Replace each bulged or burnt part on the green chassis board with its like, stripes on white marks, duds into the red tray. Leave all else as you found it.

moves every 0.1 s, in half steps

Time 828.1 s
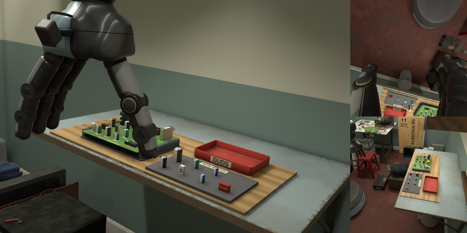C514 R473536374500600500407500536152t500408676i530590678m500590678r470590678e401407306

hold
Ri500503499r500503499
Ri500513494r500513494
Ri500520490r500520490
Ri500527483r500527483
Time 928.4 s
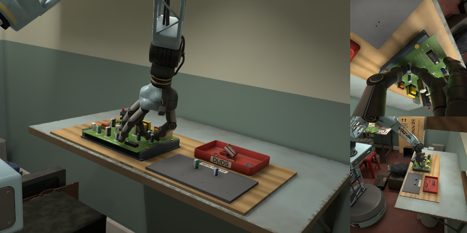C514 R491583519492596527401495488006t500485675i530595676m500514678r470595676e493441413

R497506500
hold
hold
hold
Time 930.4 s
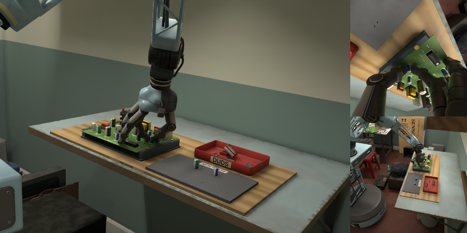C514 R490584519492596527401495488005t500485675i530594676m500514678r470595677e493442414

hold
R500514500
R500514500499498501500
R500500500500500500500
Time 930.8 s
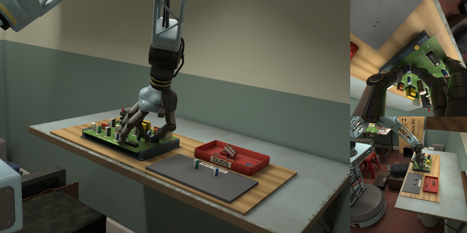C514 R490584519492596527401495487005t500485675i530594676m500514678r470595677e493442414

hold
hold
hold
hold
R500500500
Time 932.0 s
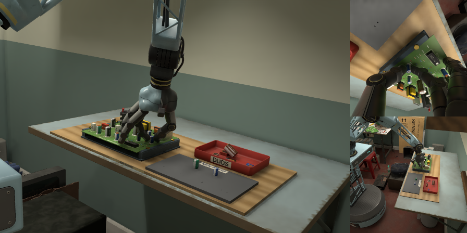C514 R490584519492596527401495488008t500483675i530594676m500515678r470595677e493441414

hold
Rt500500499
Rt500499500m500500499
Rt500495500i500502499m500505500r500502499
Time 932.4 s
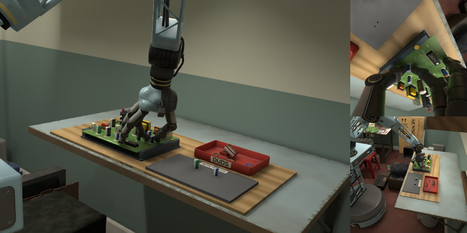C514 R490584519492596527401495488011t500482675i530594676m500516678r470595677e493441414

Rt500494500i500515492m500506499r500516491
Rt500494500i500520489m500505500r500519489
R500500500t500498500i500520488m500502500r500519488
R500492500i500516489r500515489
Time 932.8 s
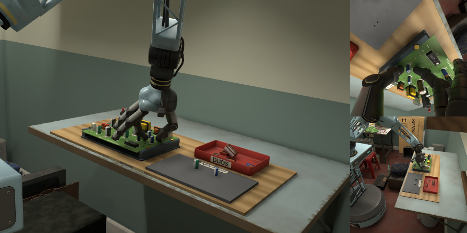C514 R490584519492596527401495488022t500476675i530615665m500522678r470615665e493441414

R500480500i500511492r500511491
R490464501497502500500r500507494
R475454502492504500500i500502498r500504497
R448458506484508498500i500503498e456474520
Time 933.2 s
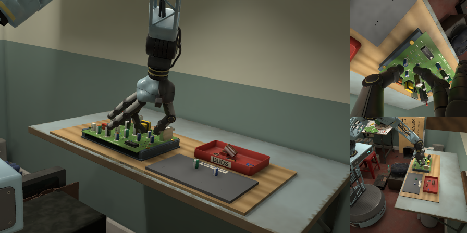C514 R487577520493597524401495490021t500477675i530622660m500522678r470625657e490438413

R416472508476514498500i500503497e440482547
R401490510470518498500i500502498
R405500511472518500500
R425502509476514501500
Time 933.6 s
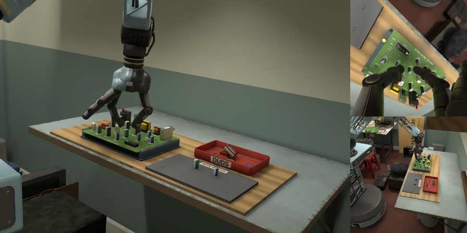C514 R469574521495600507400495503021t500477675i530625657m500522678r470625657e477435423

R448504506482510501500
R467502504
R483502500496502501500
R496500499
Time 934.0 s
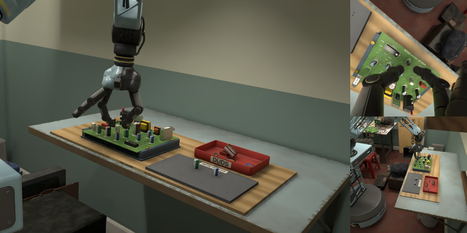C514 R463575521495600501400495506021t500477675i530625657m500522678r470625657e473437428

hold
hold
R500514500
R500528500
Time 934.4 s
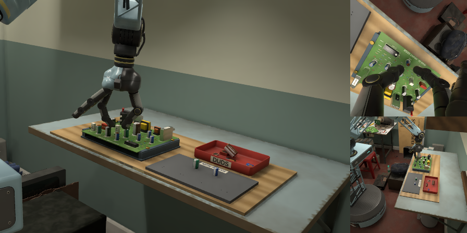C514 R463577521494600500400494506021t500477675i530625657m500522678r470625657e473437429

R499538499
R499536499m500499500
R500528497t500504500m500496500
R500518500
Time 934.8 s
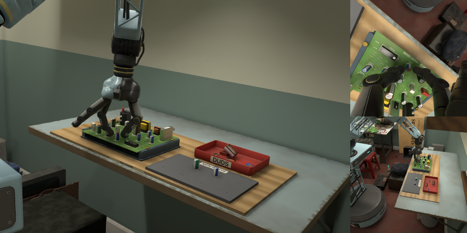C514 R463583521494600500400494506018t500478675i530625657m500520678r470625657e474441432

R500508500m500496500
Rt500504500m500496500
Rm500496500
Rt500504500m500496500
R500496500t500499500m500499500
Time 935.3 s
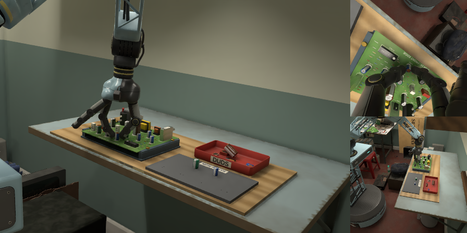C514 R462584521494600500400494506010t500482676i530625657m500516678r470625657e475441432

R500492500499500499500t500507497i500497503m500487495r500498501
R500490500t500515493i500493506m500475488r500495504
R500490500t500521490i500493506m500467482r500493506
R501494499i500492506m500469483r500492506
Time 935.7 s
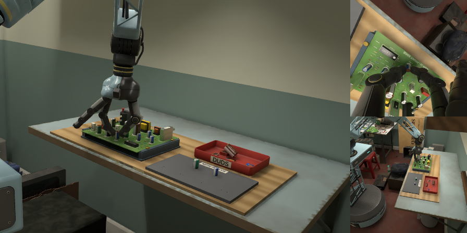C514 R462582521495600500400495506006t500483675i530619662m500513677r470620661e474440432

Rt500521491i500492506m500469483r500492506
Ri500492506r500492506
Rt500520491i500492505r500492505
Ri500492505r500492505
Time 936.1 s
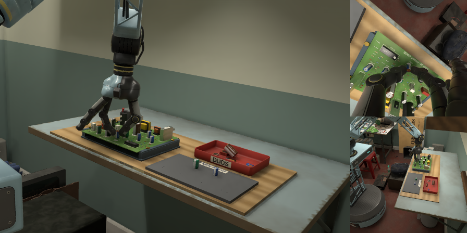C514 R463582521495600500400495506006t500484675i530610669m500513677r470610668e474440432

R503494500t500516493i500493504m500474487r500492505
R506482500t500513495i500492504m500478490r500492505
R520472498t500511496m500481491r500493504
R544468494501500501500t500510496i500494503m500483492r500496502
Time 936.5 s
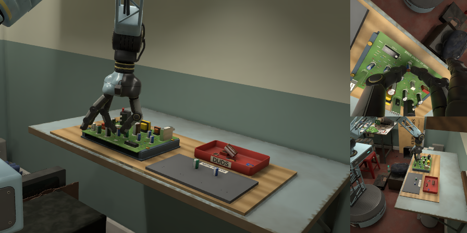C514 R464579521495600500400495506007t500483675i530600674m500513678r470600674e474439430

R572474491500500503500t500509496i500494502m500485493
R596484487501500504500t500508497m500486494r500499500
R609494486r500499500
R616498485500500503500m500487494r500498501
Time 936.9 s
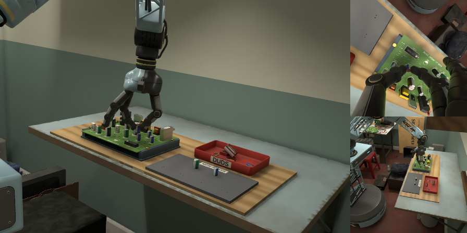C514 R482575519493600501400493506007t500483675i530594676m500514678r470598675e482440424

R613500485499500504500t500507498m500487495r500497501
R613504485m500488495
R615502484500500503500
R613502485500500503500
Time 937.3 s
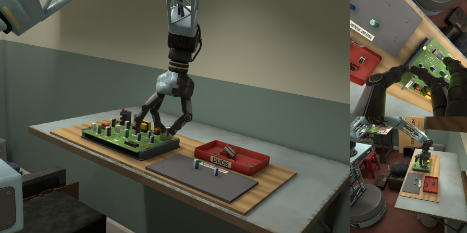C514 R505575516491600500401491506008t500483675i530594676m500514678r470595676e493446420

R615504486501500504500
R615506486
R613508485501500501500
R613510485501500501500
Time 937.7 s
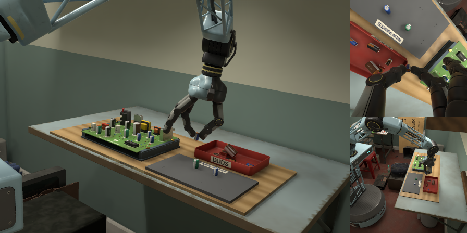C514 R528576514488599500401488506008t500483676i530594676m500514678r470595676e503455416

R603516486
R589522489500500503500
R561526494
R538528496
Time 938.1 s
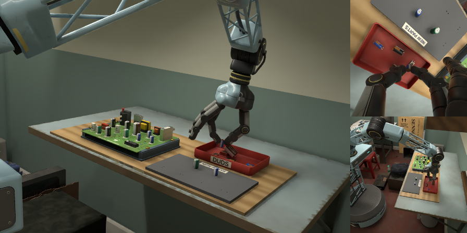C514 R546580512485599500401485506008t500483676i530594676m500514678r470595676e510466416

R517522497
hold
hold
hold
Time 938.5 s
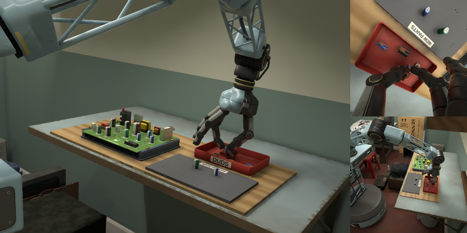C514 R548583511486599500401486506008t500483676i530594676m500514678r470595676e511468416

hold
hold
R496512501
R491524503t500505498m500492497
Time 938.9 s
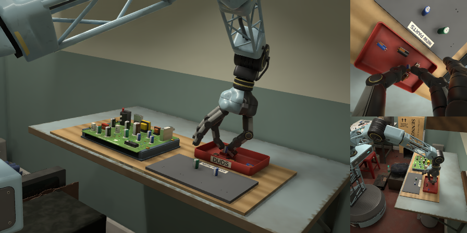C514 R548584511486599500401486506008t500483676i530594676m500514678r470595676e511468417

R493528504t500502499m500497499
R497520503t500499500m500501500
hold
Rt500499500
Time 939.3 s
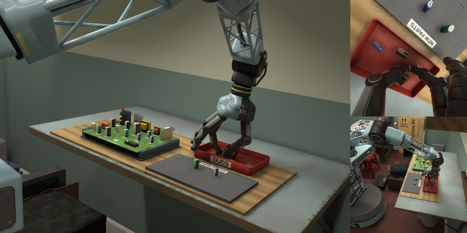C514 R547588512486599500401486506011t500482676i530594676m500516678r470595676e511470418

R500500500t500499500m500501500
Rt500496500i500504498m500504500r500504498
Rt500495500m500505500
Rt500496500i500509496r500509495
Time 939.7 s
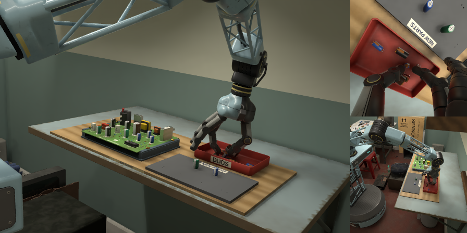C514 R547588512486599500401486506018t500478676i530597674m500520678r470598675e512470418

Rt500498500i500512494r500513493
Ri500511494r500512494
R499498499i500508496r500507496
R499490496
